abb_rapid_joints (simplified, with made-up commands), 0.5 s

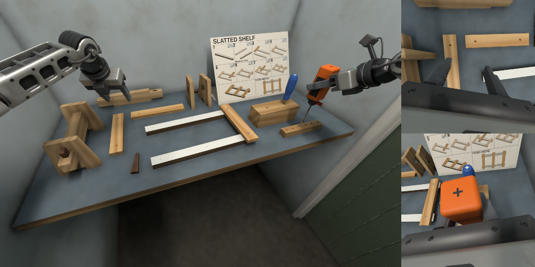R joints 47 54 -19 73 -100 63 -30, 619 -421 198, 74 34 -58, 42 -91 0, 42. L joints 83 32 -74 60 -112 75 25, 666 256 148, 43 -1 -91, -2 -100 0, 65. Torso joints 377. Base. Camera 123 -5 456, 74 -5 -68, -6 -100 0
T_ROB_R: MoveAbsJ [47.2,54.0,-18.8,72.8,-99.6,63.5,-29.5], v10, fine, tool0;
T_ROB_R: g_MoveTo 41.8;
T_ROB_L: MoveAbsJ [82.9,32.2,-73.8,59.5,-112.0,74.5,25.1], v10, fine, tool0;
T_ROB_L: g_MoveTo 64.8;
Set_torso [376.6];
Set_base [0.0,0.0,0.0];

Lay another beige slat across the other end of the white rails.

T_ROB_R: MoveAbsJ [47.1,54.0,-18.9,73.0,-99.7,63.4,-29.4], v10, fine, tool0;
T_ROB_R: g_MoveTo 1.4;
T_ROB_L: MoveAbsJ [77.5,32.9,-75.7,55.9,-114.9,73.6,37.4], v200, fine, tool0;
Set_base [0.0,-0.1,0.0];
